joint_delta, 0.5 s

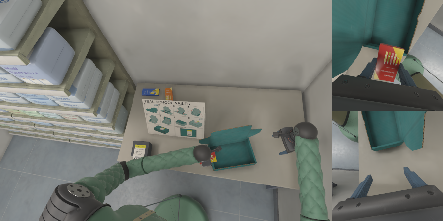R joints 30 36 -29 94 58 -103 -98, 758 -318 215, -11 19 -98, 80 61 3, 88. L joints 12 18 -47 117 18 -103 1, 528 -15 137, 13 -6 -99, -79 -61 -6, 57. Torso joints 939. Base. Camera 324 -118 1325, 27 36 -89, 50 -84 -19

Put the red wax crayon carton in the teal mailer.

R499500500503500499502500 L587383481314504515488490
